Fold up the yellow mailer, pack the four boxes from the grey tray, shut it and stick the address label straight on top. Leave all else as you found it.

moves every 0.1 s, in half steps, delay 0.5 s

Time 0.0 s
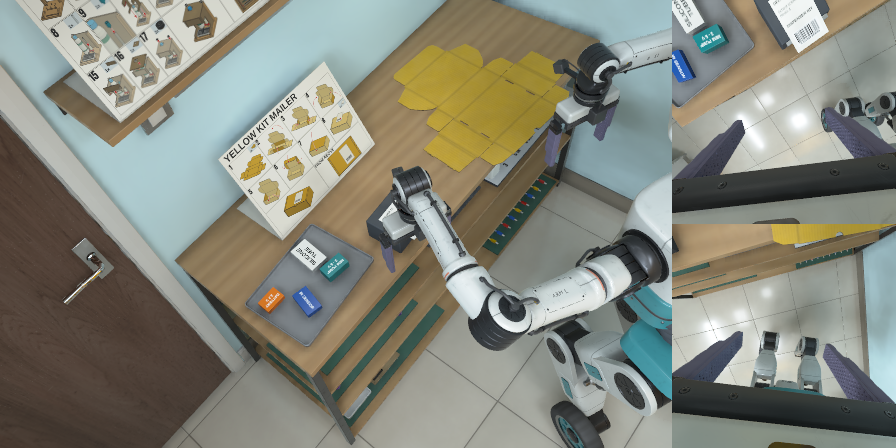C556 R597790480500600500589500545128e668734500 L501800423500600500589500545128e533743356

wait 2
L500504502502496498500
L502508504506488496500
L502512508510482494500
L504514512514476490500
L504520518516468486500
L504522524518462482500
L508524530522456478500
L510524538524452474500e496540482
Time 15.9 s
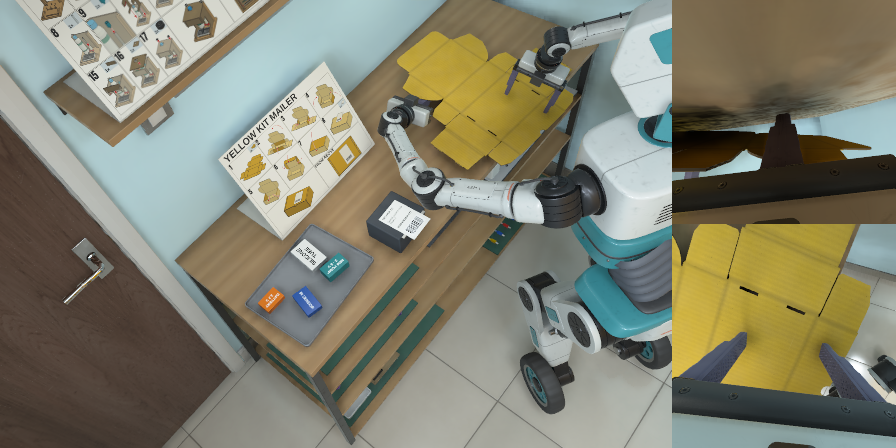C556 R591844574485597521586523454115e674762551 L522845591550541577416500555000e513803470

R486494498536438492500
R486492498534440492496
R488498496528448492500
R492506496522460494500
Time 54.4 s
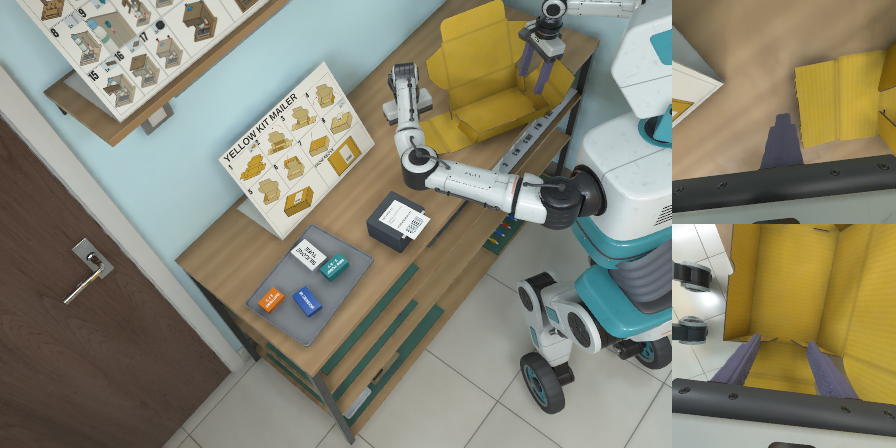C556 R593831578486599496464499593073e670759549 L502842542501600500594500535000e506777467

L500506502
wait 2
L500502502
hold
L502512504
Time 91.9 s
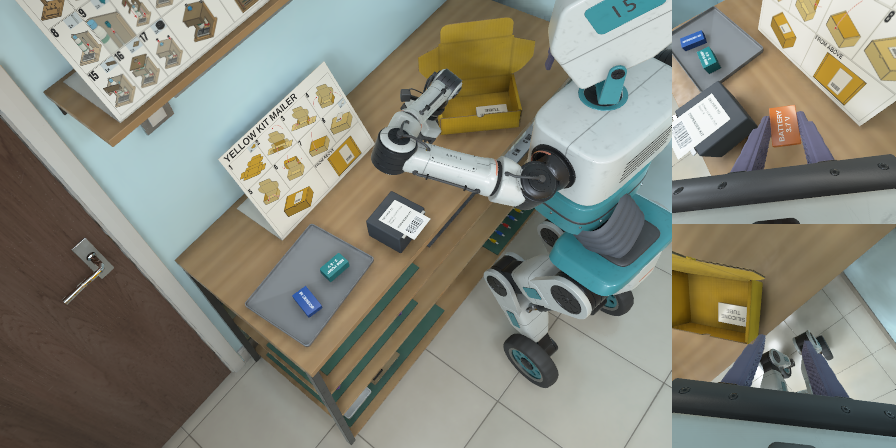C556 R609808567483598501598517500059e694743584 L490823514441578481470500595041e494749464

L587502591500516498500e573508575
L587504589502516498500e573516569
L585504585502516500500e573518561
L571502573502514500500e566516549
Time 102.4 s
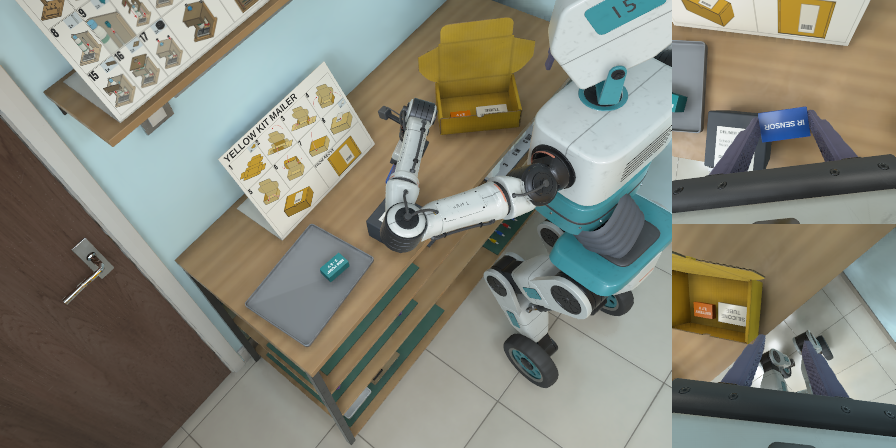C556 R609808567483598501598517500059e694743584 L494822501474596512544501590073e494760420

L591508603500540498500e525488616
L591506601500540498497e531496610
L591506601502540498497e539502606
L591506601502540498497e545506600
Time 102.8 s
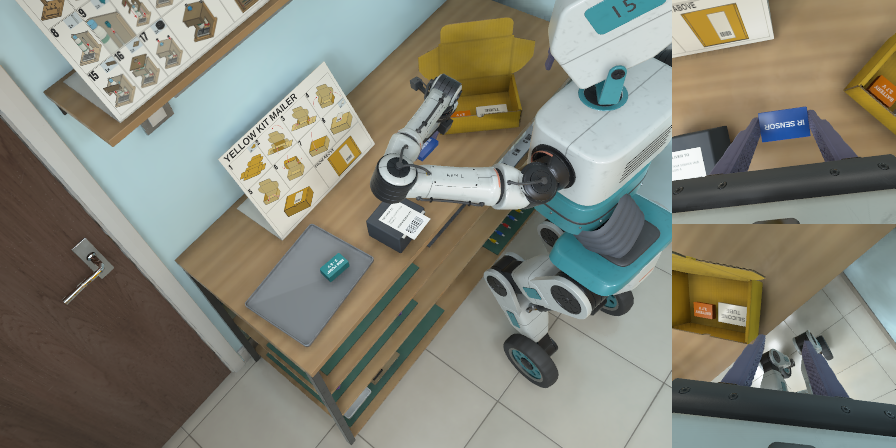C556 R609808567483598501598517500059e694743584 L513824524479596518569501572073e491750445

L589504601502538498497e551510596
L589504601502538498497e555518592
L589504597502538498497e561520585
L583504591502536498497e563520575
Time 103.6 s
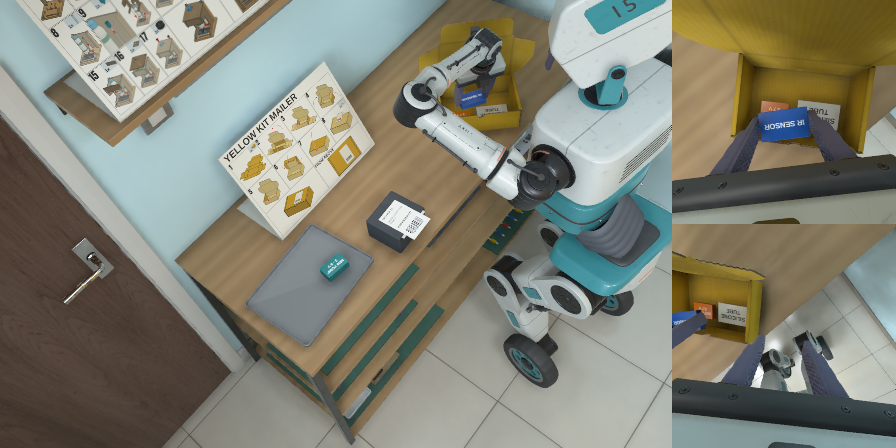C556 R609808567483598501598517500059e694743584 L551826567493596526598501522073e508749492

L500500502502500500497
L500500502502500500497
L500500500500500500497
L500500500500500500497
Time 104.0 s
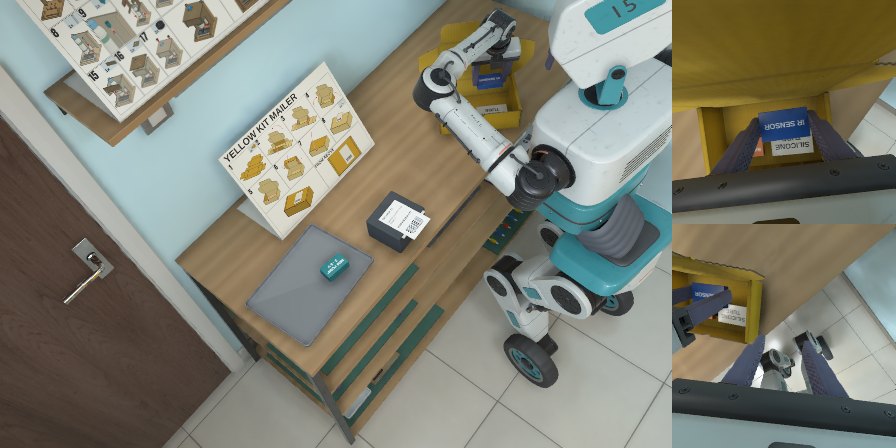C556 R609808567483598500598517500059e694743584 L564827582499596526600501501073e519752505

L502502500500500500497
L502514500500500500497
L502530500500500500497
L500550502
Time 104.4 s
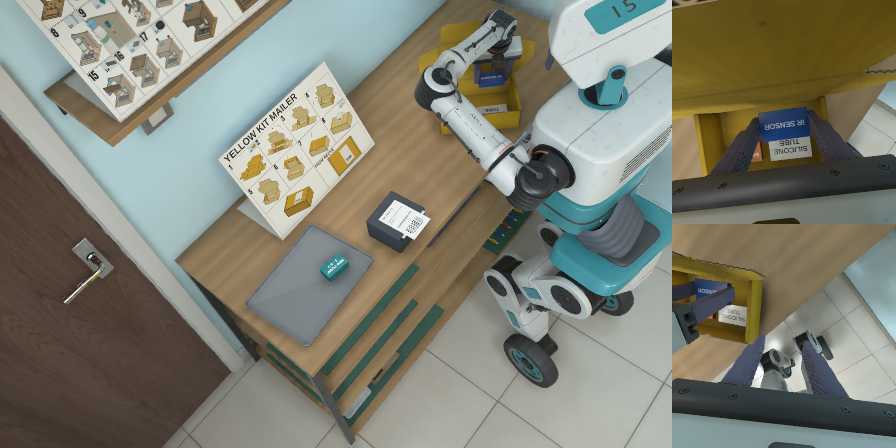C556 R609808567482598500598518500059e694743584 L565827583500596528600500500073e519753505

L500566500500500500497
L500570500e500532510
L500564500e502524508
L500546500
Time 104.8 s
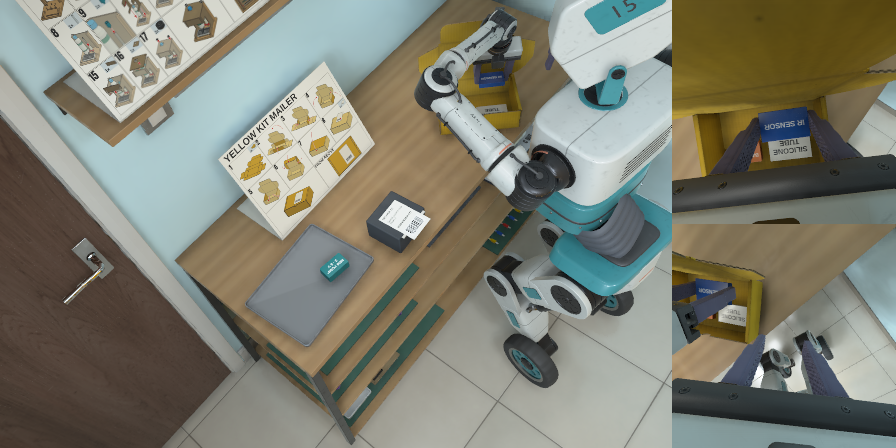C556 R609808567482598500598518500059e694743584 L565828583500596528600500500073e519753506

L500528500500500500510
L500512500
hold
L500500500
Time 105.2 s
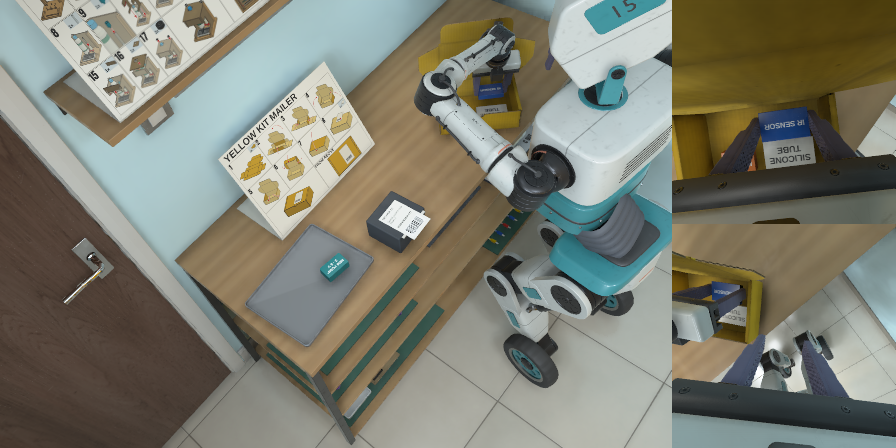C556 R609808567482598500598518500059e694743584 L565841583500596528600500501073e519760508

hold
hold
hold
hold
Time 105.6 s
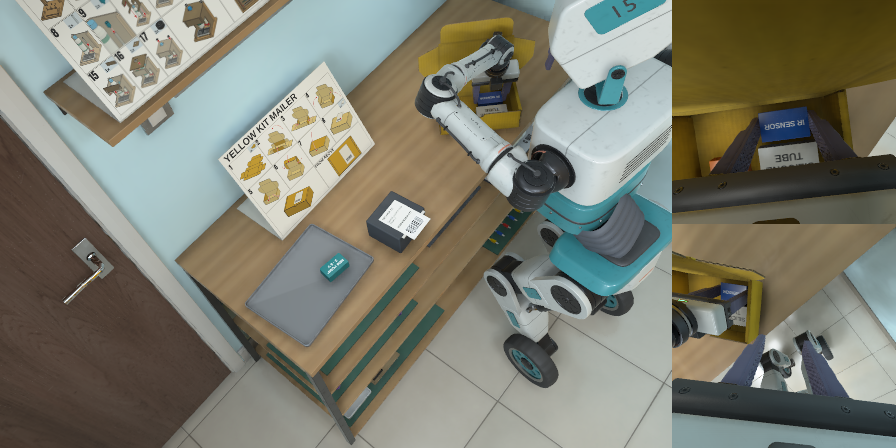C556 R609808567482598500598518500059e694743584 L565848583500596528600500500073e519763509

L500482500
L500458500
L500424500
L496404496e498450484
L484414482500498500500
L468440464500494500500
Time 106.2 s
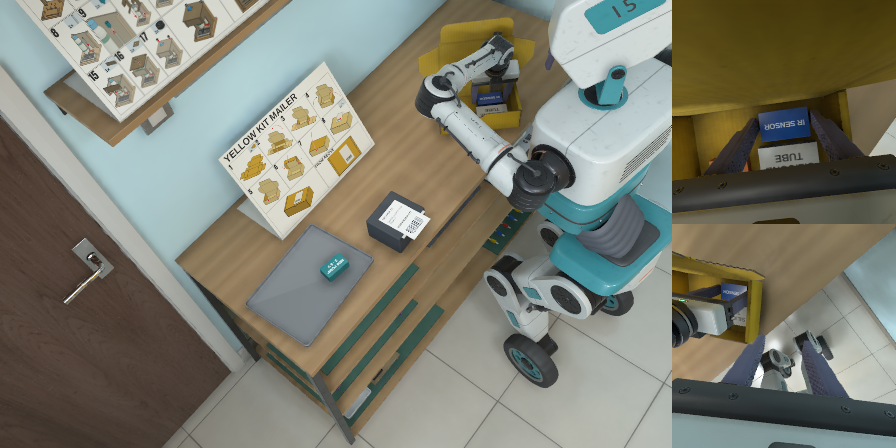C556 R609808567482598500598518500059e694743584 L565848583500596527600500500083e519763509

L443468436500490500500
L421488413498488500500e431480417
L411496401498486500500e429486403
L409498399498484500500e433494393
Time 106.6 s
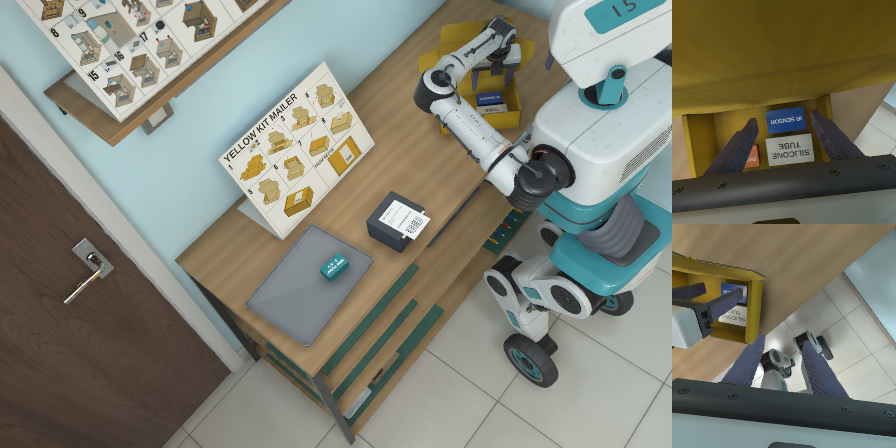C556 R609808567482598500598518500059e694743584 L565831582500596528600500500083e519756506

L409498397498484500500e439500385
L407498397498484500504e447506376
L407498397498484500500e457514372
L407498397498484500500e469522368
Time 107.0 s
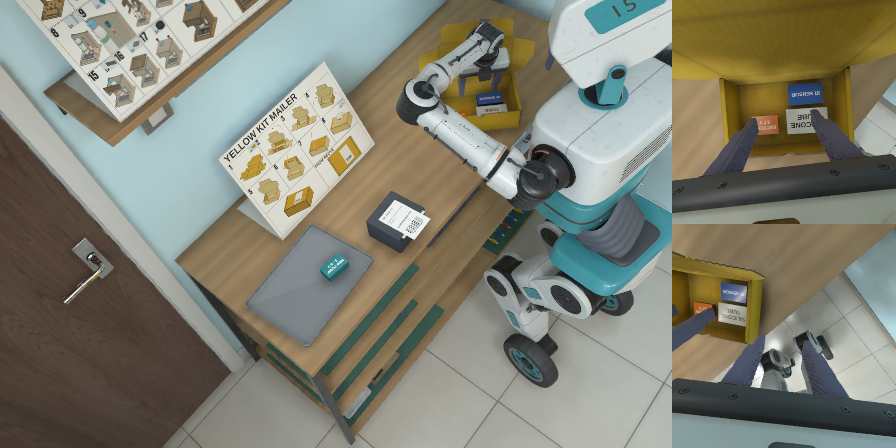C556 R609808567482598500598518500059e694743584 L551825567498596528600500508083e508750493

L407496397498484500500e481528364
L407496397498484500500e493538364
L407498397498484500500e507542368
L407498397498484502500
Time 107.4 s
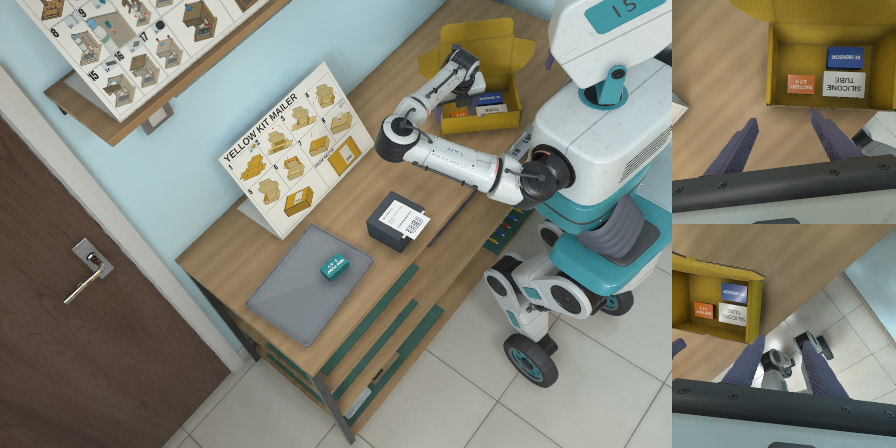C556 R609808567482598500598518500059e694743584 L532824545495596528598500520083e495750468

L407498395498484502500
L405500395496484500503
L405502397496484500500
L405502397498484502500
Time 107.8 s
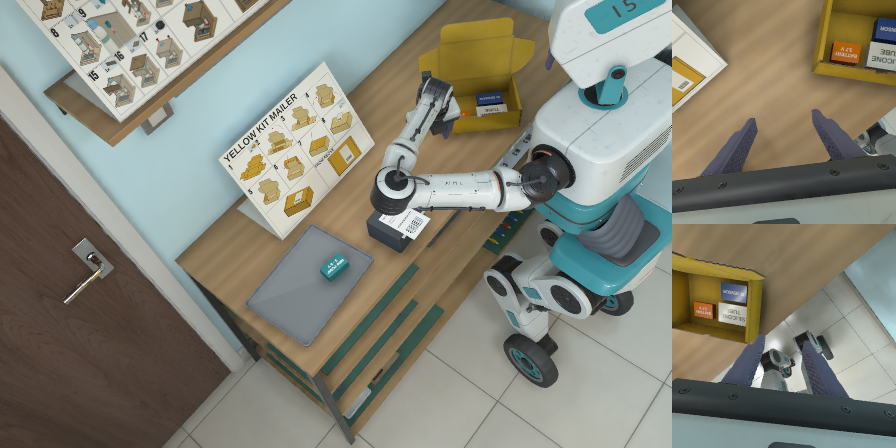C556 R609808567482598500598518500059e694743584 L512823522492596527595499531087e490756438

L405500395498484502500
L405502395498484502500
L405502395498484500500e538540462
L405502395498482500500e532536470
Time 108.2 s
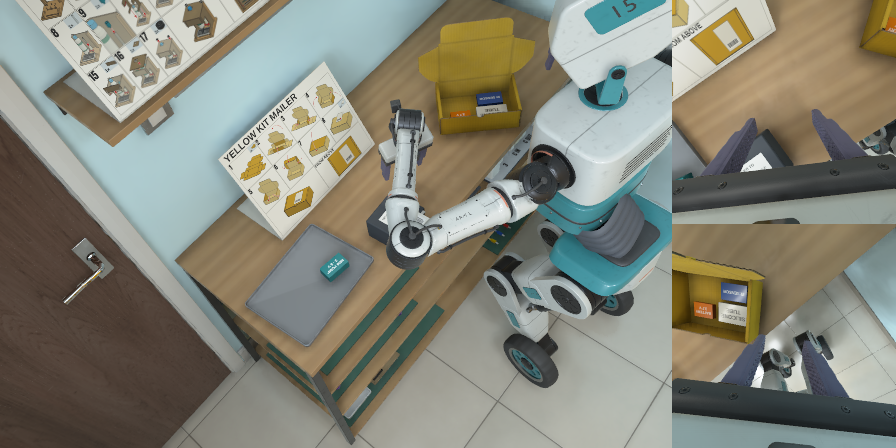C556 R609808567482598500598518500059e694743584 L492822500489596526591499542087e496769411

L405508395498482502500e528526476
L407518397498484502500e522516482
L417542407498486502500e520518486
L429562421496488502504
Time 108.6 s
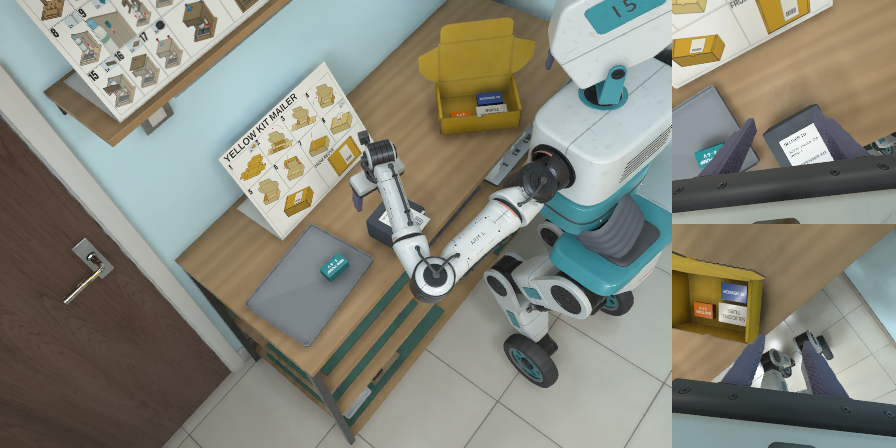C556 R609808567482598500598518500059e694743584 L473822478486596524585499552090e507780395

L450556444498490502500
L468540464498494502500
L484522482
hold
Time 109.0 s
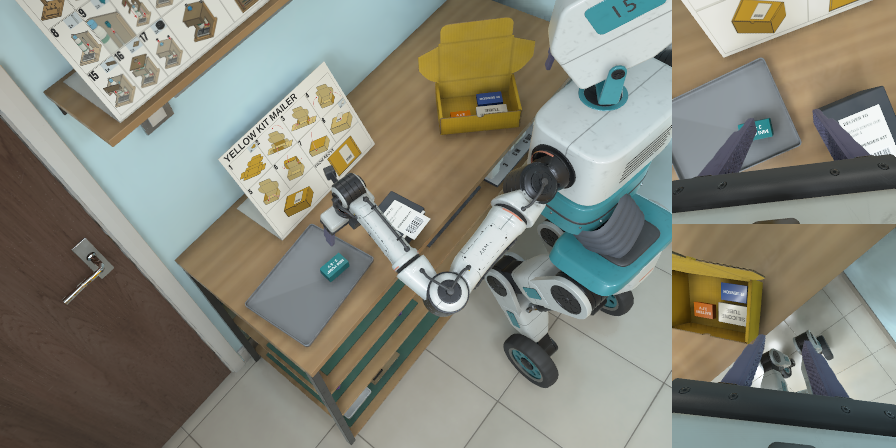C556 R609808567482598500598518500059e694743584 L454825456484596523579499562090e513786390

hold
hold
hold
hold
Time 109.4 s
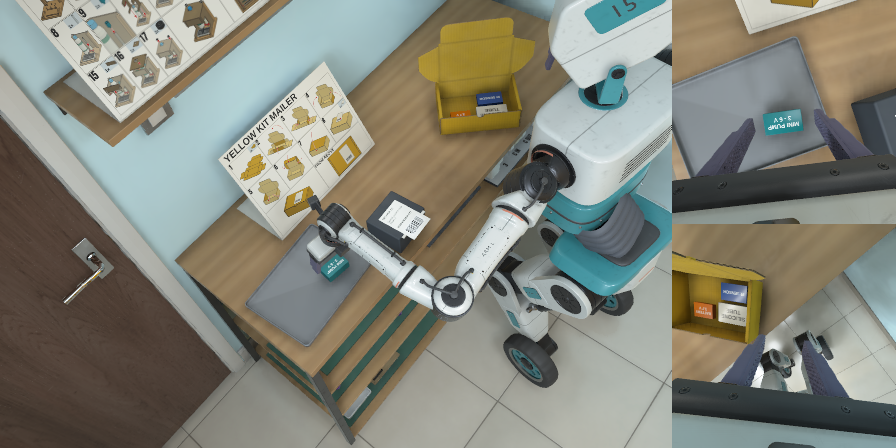C556 R609808567482598500598518500059e694743584 L445835445482596521575499566094e516788388

L500512500
L500526498
L502540496
L502548498
L500544500
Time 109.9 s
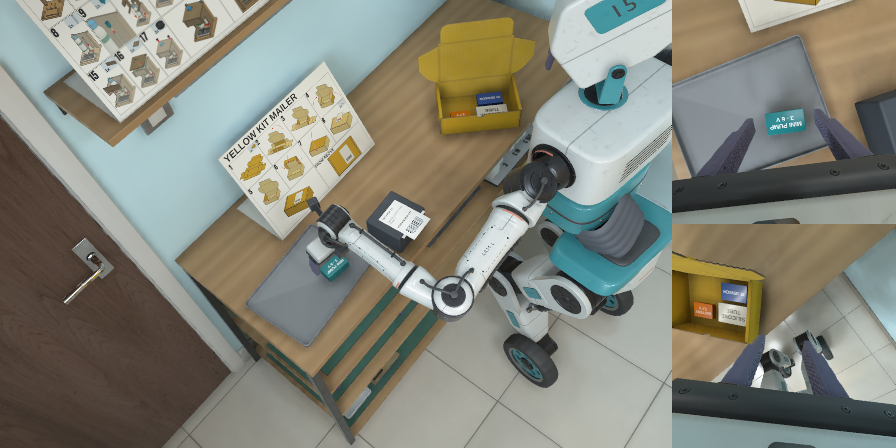C556 R609808567482598500598518500059e694742584 L444836445482596521575500566094e516788388

L500532498e504508498
L500516498
L500504500
hold
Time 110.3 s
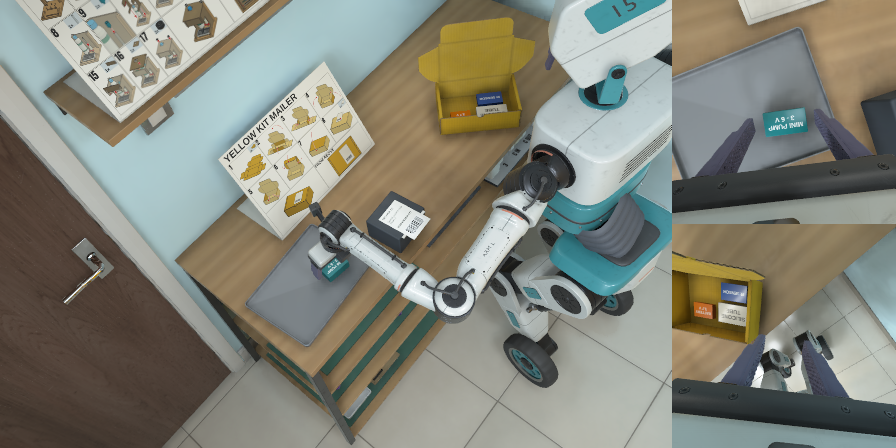C556 R609808567482598500598518500059e694742584 L444842444482596520575500566094e517788387

L500500500500498500472
L500500500
hold
hold
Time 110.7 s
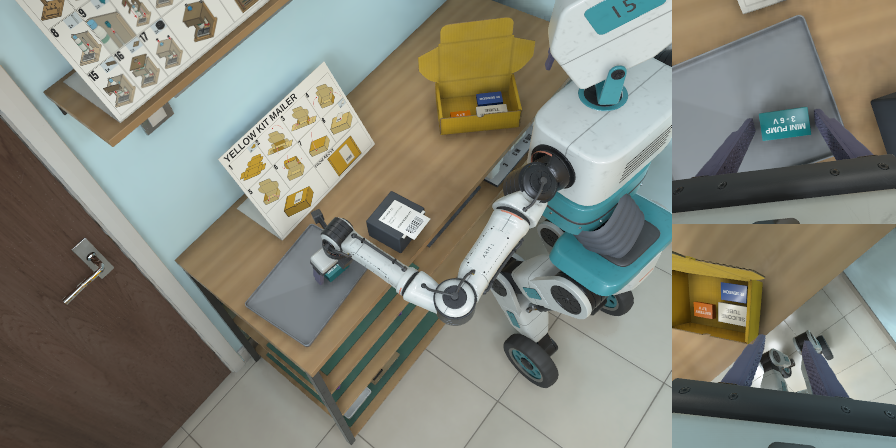C556 R609808567482598500598518500059e694743584 L444848444482596520575500566094e518789387

hold
hold
L500482500500500500497
L500464502500502500497
L502446504500502500497
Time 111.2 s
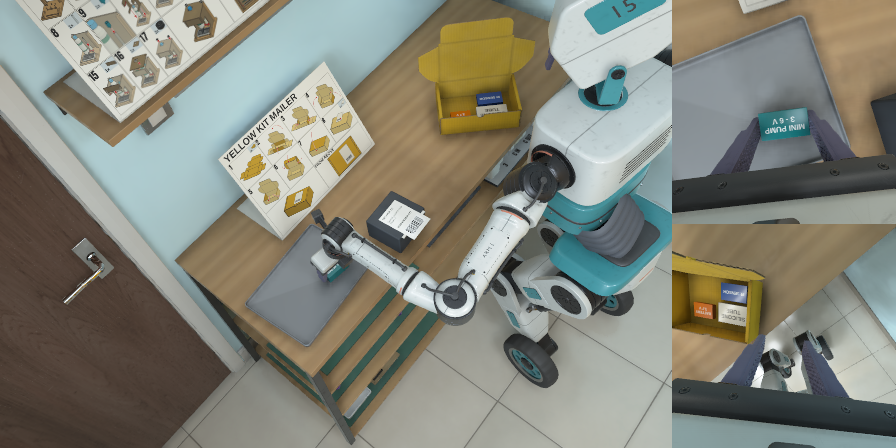C556 R609808567482598500598518500059e694743584 L444848444481596520574500567069e518789387

L506434510500502500497
L522422530500504500497
L538416554500508500497e476488518
L555432578500512498497e472486522
L567458593500514498497e472480522
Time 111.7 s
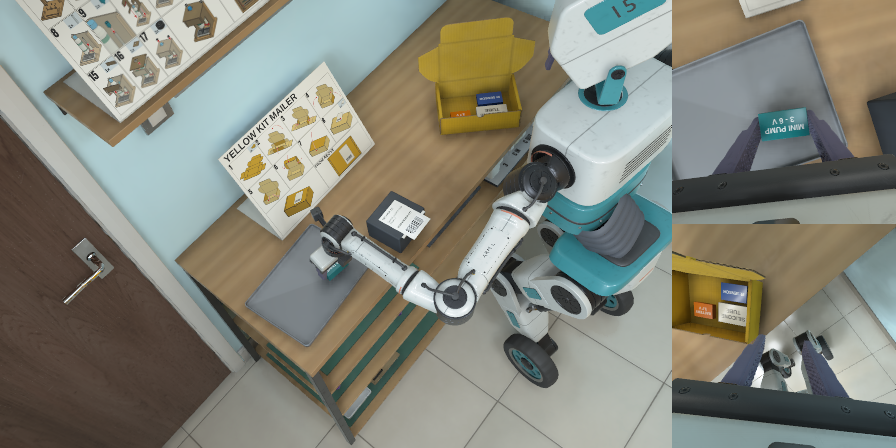C556 R609808567482598500598518500059e694743584 L444844444481596520575500567068e517789387

L573482601500514500497e472476524
L575496605500516500497e470474528
L575500607502516498497
L575500605502516498497
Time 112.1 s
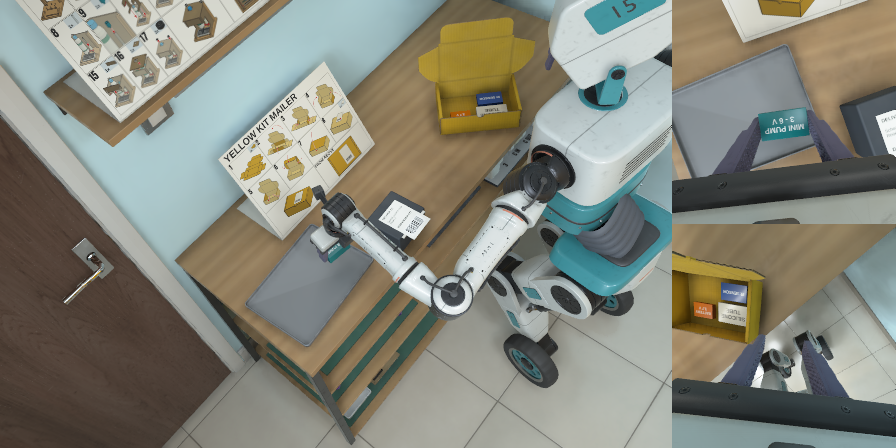C556 R609808567483598500598517500059e694743584 L449828451482596521577500564068e515787389

L577502605502516498497
L577500607502516500497
L577500607502518500497
L577500607502518498497
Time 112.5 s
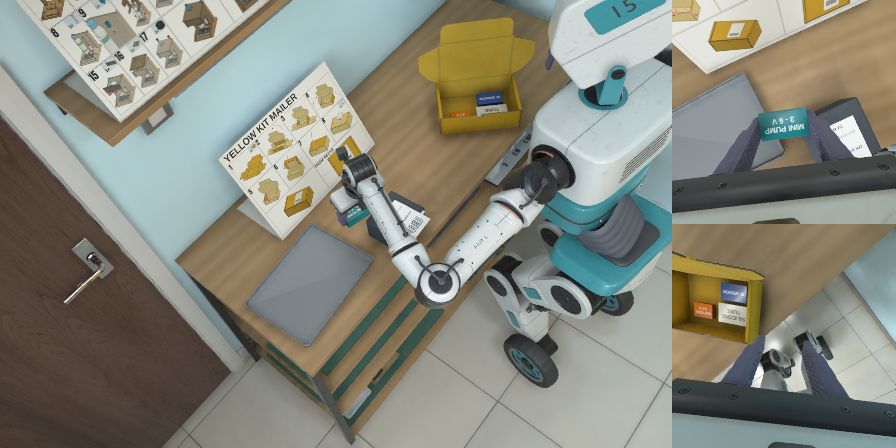C556 R609808567482598501598518500059e694743584 L464822472484596522583501555068e508782394

L577504609502516498497e467442600
L577506611502516498497
L579506611502518500497
L581510613502518500500
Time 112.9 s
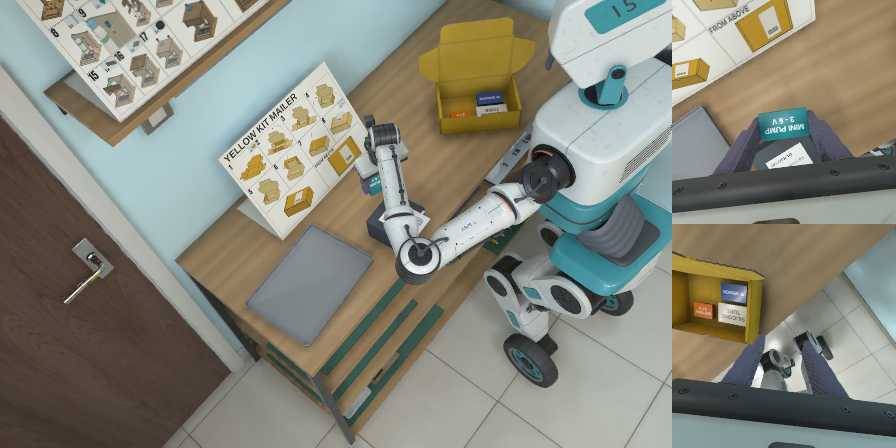C556 R609808567483598501598517500059e694743584 L480822495487596524589501545068e499772406

L579510613502516500500
L577508613502516498497e511476626
L577506611502518498497e521480622
L575504609502518500500e531486618
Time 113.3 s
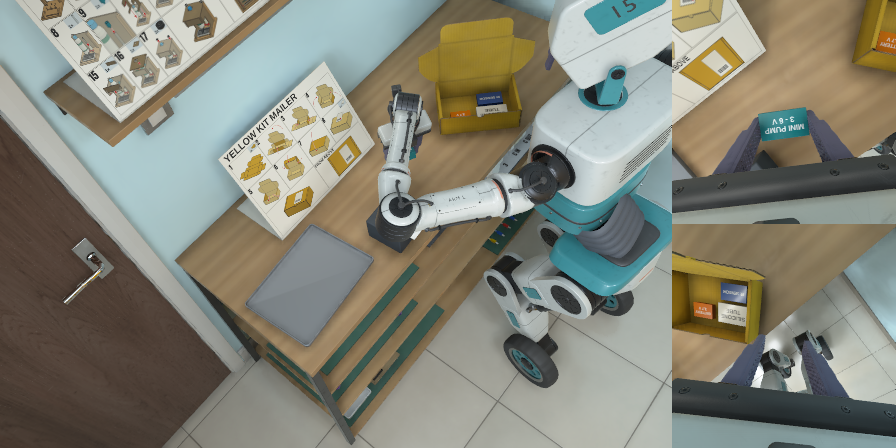C556 R609808567483598501598517500059e694743584 L497823519490596525594500534068e491760427

L575504609502516500500
L573502609504516500500
L573502605504516500500
L567502599504514500500e557508592
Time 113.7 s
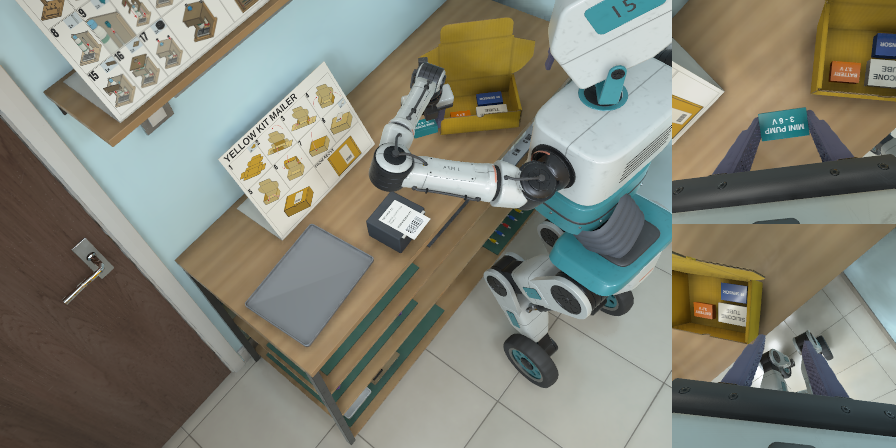C556 R609808567483598501598517500059e694743584 L514825543494596526598500522068e491754456

L551502578502510500497e549506568
L532500552502508500500e532506542
L514498526
hold
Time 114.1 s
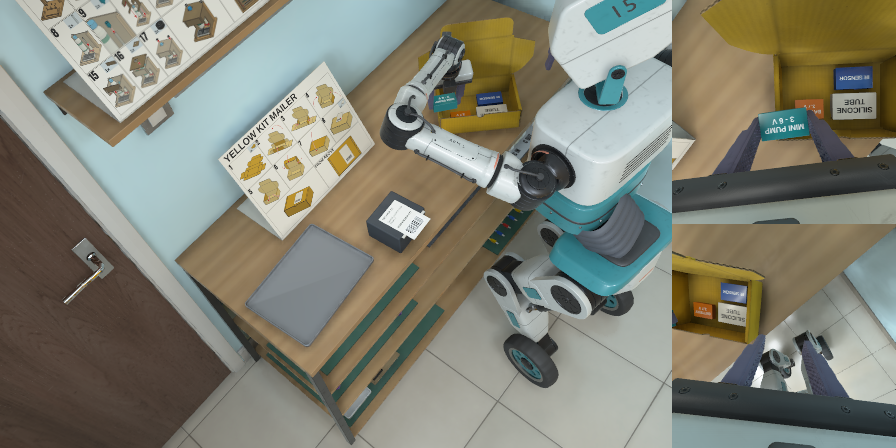C556 R609808567483598501598517500059e694743584 L531826566497596526600500509068e499753481

hold
L498500500500500500497
L498500500500500500497
L500500500500500500497
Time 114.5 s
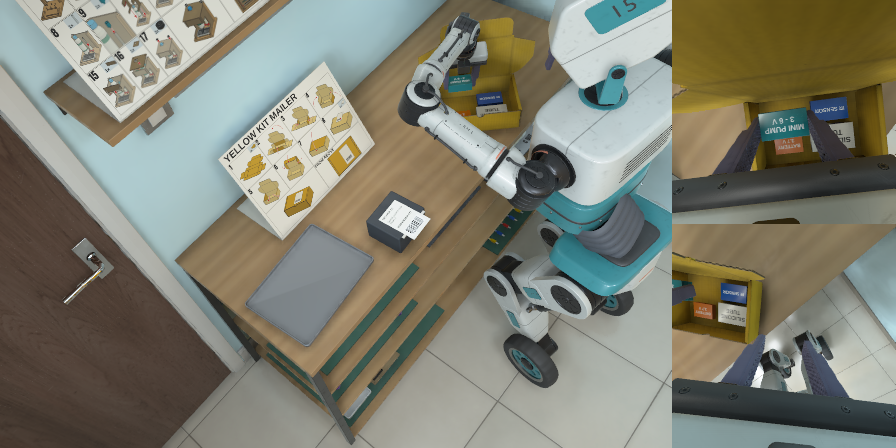C556 R609808567482598501598518500059e694743584 L543827582500596527600500501068e509754497

L500500500500500500497
L500500500500500500497
L500500500500500500497
L500502500500500500497
L498514500500500500497
L498528502500500500497
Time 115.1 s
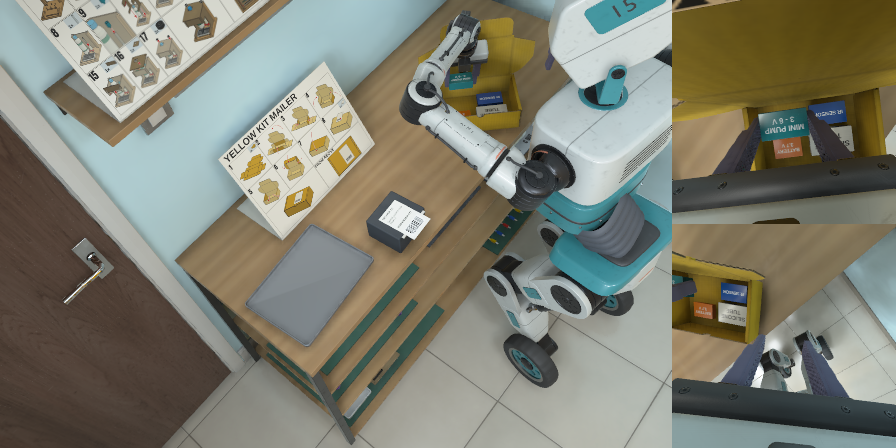C556 R609808567482598500598518500059e694743584 L543827583500596527600500500068e510754497

L498550502500500500497
L500566500502500500497
L500570498500500500497
L500562500500500500497e500524506
L502546502500500500497
L500530500500500500510
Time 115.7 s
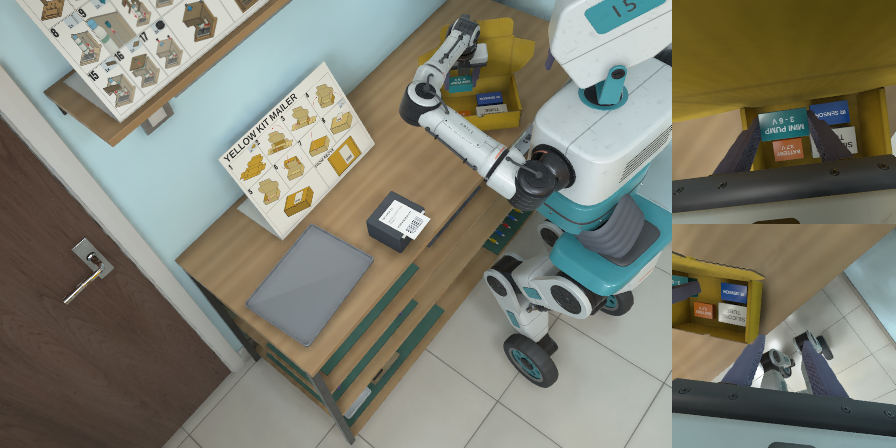C556 R609808567482598500598518500059e694743584 L543831583500596527600500500068e509756498

hold
hold
L500500500
hold
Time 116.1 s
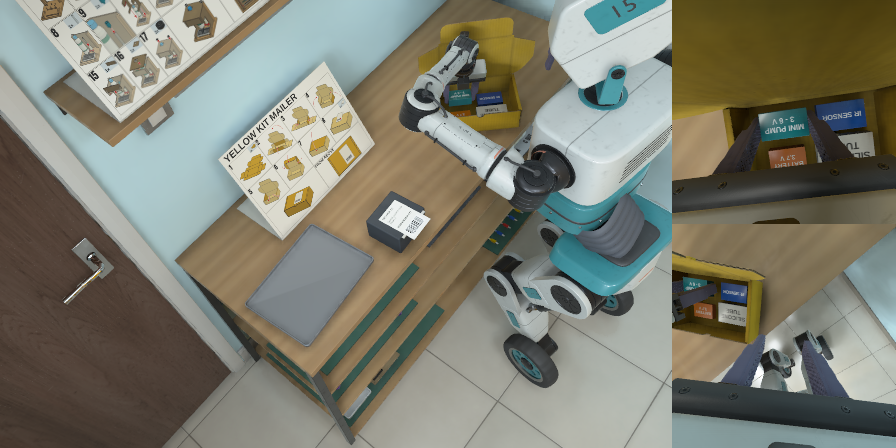C556 R609808567482598500598518500059e694743584 L543846583500596527600500500068e509763499

hold
hold
hold
R496486498500490500500 L500482500
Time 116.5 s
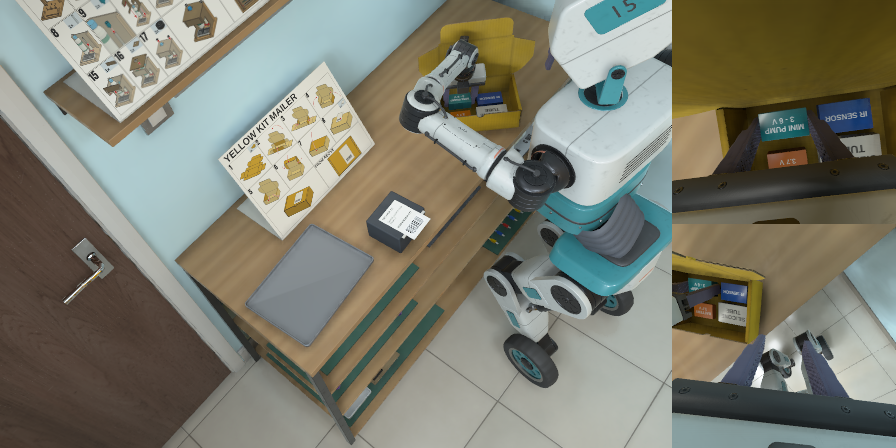C556 R609808567482598500598518500059e694743584 L543848583500596527600500500076e509765500

R488468498504478502500 L500460500
R478438496508462506500 L500428500
R470414492512446508496 L500408496e502450486
R460392488514432508500 L496410480
R456382488516424510500e464458490 L486426460
R458388488514426510500e466462490 L465448434498504500500
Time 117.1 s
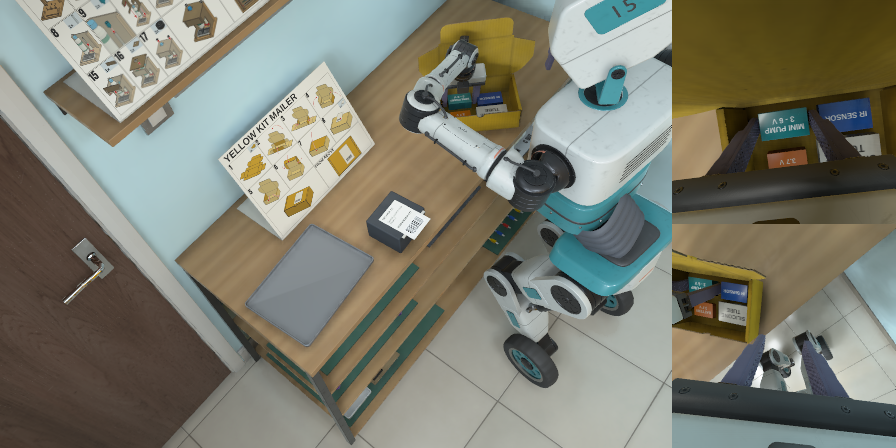C556 R608807567482598500598518503059e693742584 L543847583500596527600500500078e509764500

R464402490514436508497 L447464416494512502492
R474430492510454506500 L415476425488526506500
R484458496506472504500 L389482443482540510486
R492480500502486502500 L378482457478548510500e482506468
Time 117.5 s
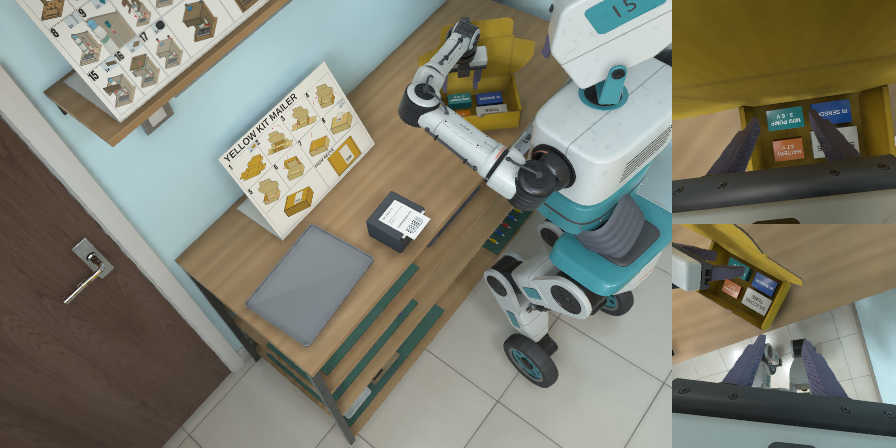C556 R602789566477597500589521541055e689737583 L542829581500596528600500500078e508755496

L374482461478550510493e492500484
L372482461478550512500
L372482461478550514494
L372480463478550514500
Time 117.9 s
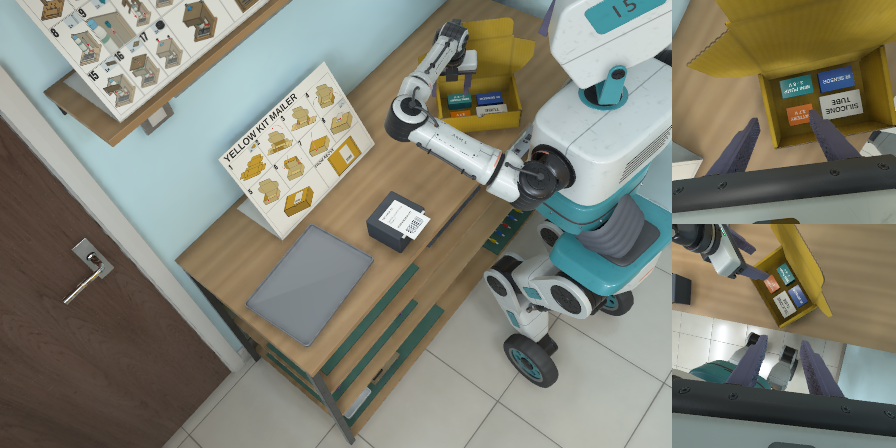C556 R594768563472596498559519578052e682730581 L531820566500597524599502490078e499751481

L370480465480550514494e508494514
L376480465480548512500
L386480469482544512500
L414488477486532510500
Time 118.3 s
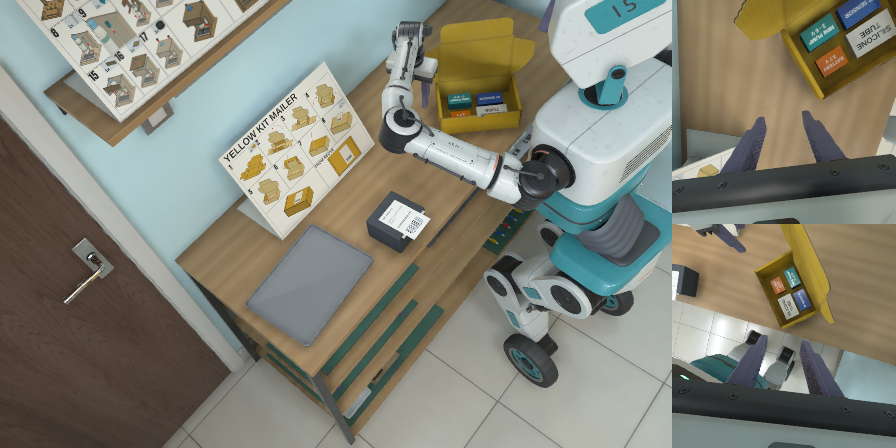C556 R593765563471596497554519582052e680729581 L504816557499600509589505454057e496753476

L444492484490520508500
L472496494494510506500
hold
hold
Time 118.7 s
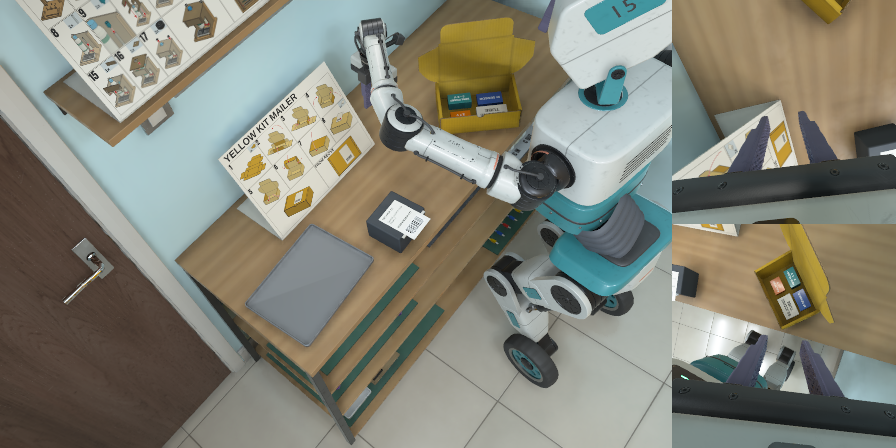C556 R593765563471596497554519582052e680729581 L476812548492600495566502425045e498753479

hold
hold
B499500499
B498500491
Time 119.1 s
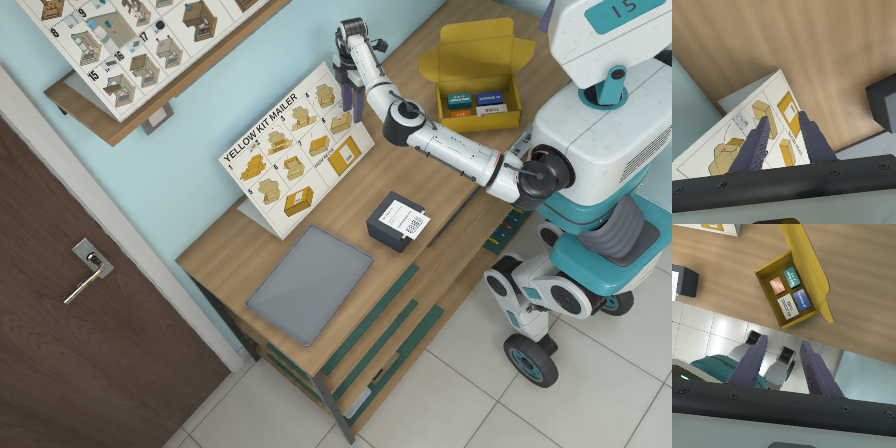C556 R593765563471596497554519582052e680729581 L463809545487599490552498415045e499753482

B495500476
B492500459
R504500500 L502498504 B489501446
B487501437
L502500500 B486501433
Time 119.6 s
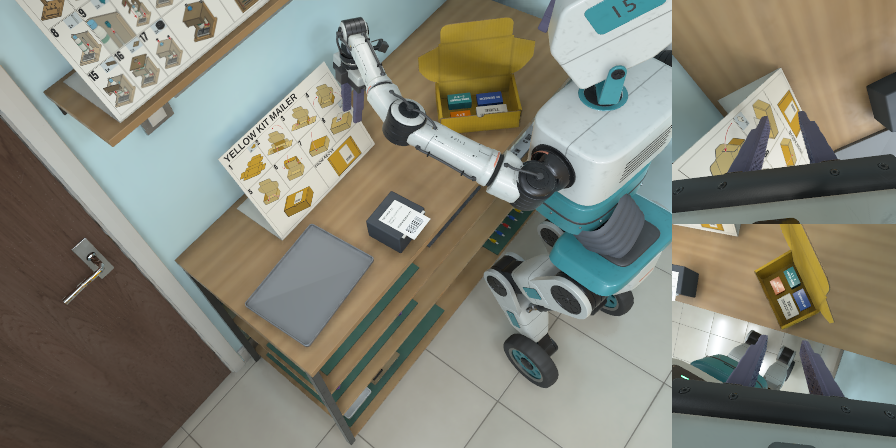C556 R594766563471596497554519582052e681729581 L463810545486598489552498415045e499753482

R502500500500502500500 L502500500 B487501435
B488501442
R498500500 B490500452
B494500466
